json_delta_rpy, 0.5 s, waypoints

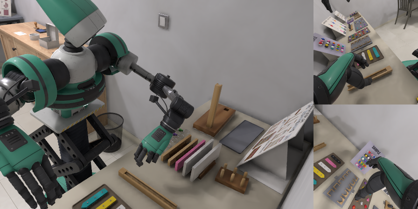R 415 -435 316, 0 0 -100, 100 0 0, 96, tips 15 -12 123, 21 106 124, 4 106 125, -13 107 122, -28 104 102. L 463 -86 142, -24 1 -97, 11 99 -2, 37, tips 14 -21 124, 24 -72 126, 6 -73 126, -10 -40 66, -21 -39 60. Base. Camera 793 -609 738, -42 74 -52, 85 53 6

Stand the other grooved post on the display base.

{"right": {"position": {"x": -0.2, "y": 0.1, "z": -0.3}}, "left": {"position": {"x": 16.3, "y": -22.6, "z": -92.6}, "rotation": {"roll": 0.0, "pitch": -2.2, "yaw": 0.0}, "thumb": {"thumb_x": 0.1, "thumb_y": 0.2, "thumb_z": 0.0}, "index": {"index_x": 0.0, "index_y": -0.1, "index_z": 0.0}, "ring": {"ring_x": -0.1, "ring_y": 0.0, "ring_z": 0.0}, "little": {"little_x": 0.3, "little_y": -0.1, "little_z": -0.1}}, "base": {"forward": 0.0, "left": -0.1, "turn_left": 0.0}}
